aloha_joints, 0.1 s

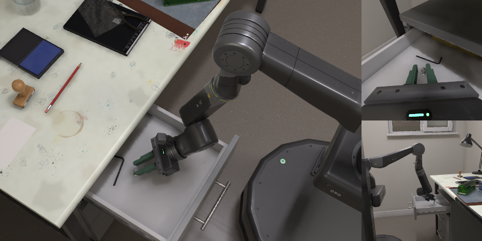R joints 79 84 76 134 38 18, 318 -571 54, 57 -58 -58, -72 -70 0, 21. Torso joints 369. Camera 692 -268 1243, -43 -21 -88, -51 86 5
[1.379, 1.458, 1.325, 2.339, 0.669, 0.315, 0.19, 0.369]

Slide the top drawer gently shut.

[1.385, 1.403, 1.446, 2.382, 0.713, 0.244, 0.19, 0.369]
